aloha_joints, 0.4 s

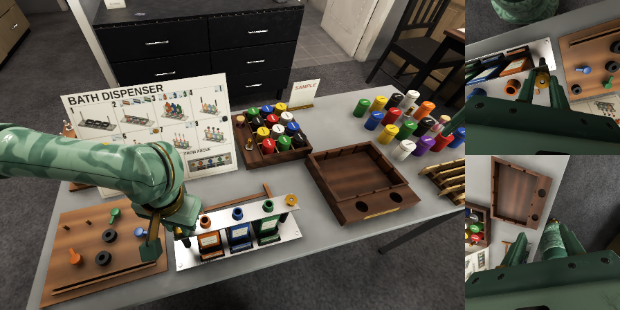R joints 132 78 -114 109 -121 119 -145, 415 -424 310, 1 1 -100, -71 -71 -1, 59. L joints 85 36 -98 131 104 -103 -65, 324 114 134, -1 0 -100, 24 97 0, 25. Torso joints 311. Base. Head 0 51. Camera 152 0 591, 63 0 -78, 0 -100 0
[1.483, 0.628, -1.711, 2.293, 1.816, -1.801, -1.133, 0.23, 2.302, 1.369, -1.983, 1.905, -2.110, 2.070, -2.531, 0.54, 0.311, 0.000, 0.000, 0.000, -0.001, 0.889]

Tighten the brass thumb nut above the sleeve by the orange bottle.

[1.414, 0.636, -1.639, 2.289, 1.823, -1.869, -1.992, 0.14, 2.301, 1.367, -1.983, 1.903, -2.109, 2.069, -2.532, 0.54, 0.311, 0.000, 0.000, 0.000, -0.002, 0.889]
